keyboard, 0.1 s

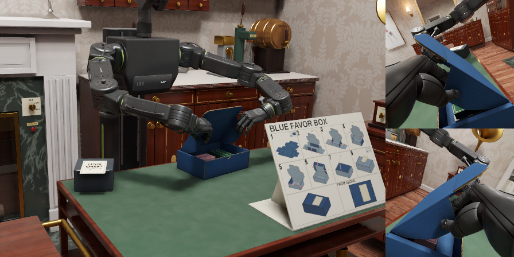R 38 416 1455, 1 84 55, 75 -37 55, 0, tips 13 32 103, 19 42 105, 3 42 105, -11 42 104, -24 40 92. L 191 417 1585, -55 84 6, 64 37 67, 0, tips 14 -34 104, 18 -44 105, 4 -44 105, -9 -43 103, -23 -41 92. Base. Camera 556, 1 26 97, 100 -4 0

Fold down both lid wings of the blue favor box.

R> f3 s2 i1 e1 j1 index 0 1 0 ring 0 -1 -1 L> d2 f4 s1 i1 q1 j1
